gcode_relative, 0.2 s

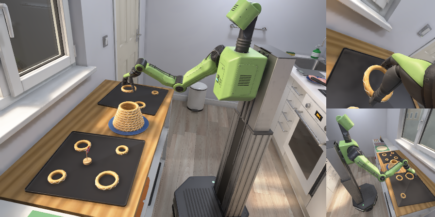R 596 -420 103, -1 -3 -100, 69 -72 2, 95, tips 15 -9 124, 21 101 125, 4 101 125, -13 96 122. Base. Camera 541 1006 758, -12 -86 -49, -99 10 7

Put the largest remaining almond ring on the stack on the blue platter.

G91 G1 X-2.2 Y40.5 Z14.0 A-0.3 B-0.2 C6.1 S80.0
